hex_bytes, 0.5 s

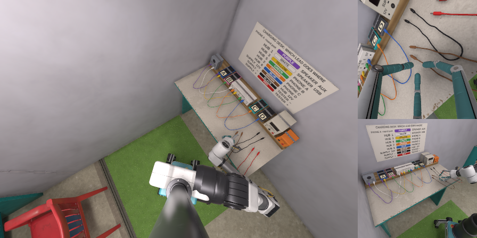R 403 1062 261, 54 73 41, -59 68 -44, 25, tips 0 -17 200, 17 11 200, -16 10 200. Base. Camera 1142, 0 93 36, 100 0 0

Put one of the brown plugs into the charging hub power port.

8087E07E38128017F2DF4800800800800800800800800800800800800
